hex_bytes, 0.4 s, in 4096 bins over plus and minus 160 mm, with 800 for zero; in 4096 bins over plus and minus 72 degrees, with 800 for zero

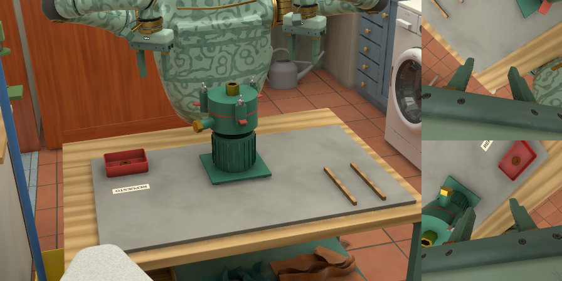R -171 535 1478, 1 100 1, -92 0 40, 60. L 239 541 1581, 0 100 1, -81 -1 58, 60. Base. Camera 836, -2 45 89, 100 4 0

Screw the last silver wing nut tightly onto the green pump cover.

8888E884280080080075280080080080080080074D800800800
